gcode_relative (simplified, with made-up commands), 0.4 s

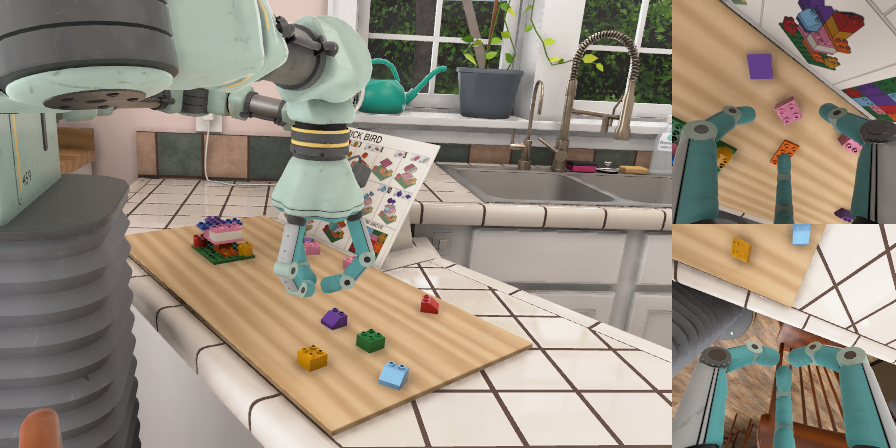R 451 -269 194, 0 0 -100, 30 -96 0, 12, tips 0 -14 133, 12 7 133, -12 7 133. L 553 369 74, 0 0 -100, 100 1 0, 79, tips 0 53 147, 39 -22 147, -39 -22 147. Base. Camera 345 -838 442, 21 94 -28, 98 -20 5

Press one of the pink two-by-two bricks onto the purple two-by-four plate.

T1 G91 G1 X-0.3 Y0.0 Z0.1 A0.0 B0.0 C0.0 S12.4
T2 G91 G1 X3.3 Y-0.5 Z-7.3 A0.1 B0.0 C-0.3 S53.3
T2 M100 (thumb) 0.0 -13.9 0.0
T2 M100 (index) -6.6 3.8 0.2
T2 M100 (middle) 6.5 3.7 0.2
